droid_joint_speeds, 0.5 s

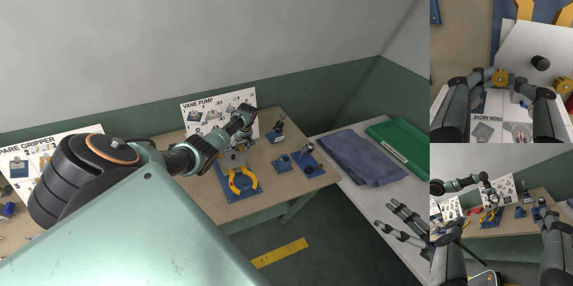R joints 32 18 50 96 -91 12, 600 -177 1147, 16 97 -16, 92 -21 -33, 126, tips 0 -75 146, 12 74 147, -12 74 147. L joints 38 13 45 11 -84 -30, 595 368 970, 0 0 -100, -94 35 0, 20, tips 0 19 144, 12 -18 146, -12 -19 146. Torso joints 945. Base. Head 46 51. Camera 108 54 1701, 44 45 -77, 72 -70 0

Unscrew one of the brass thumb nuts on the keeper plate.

[0.00, 0.00, 0.01, 0.00, 0.00, 0.00, 0.00, 0.000, 0.000, 0.000, 0.000, 0.000, 0.000, 0.000, 0.000, 0.000, 0.01, 0.00, -0.02, 0.00, 0.00, 2.10, 0.96, 0.000, -0.010, -0.008, 0.000, 0.010, -0.004, 0.000, 0.010, -0.006, 0.000, 0.000, 0.000, 0.000, 0.00, 0.00]
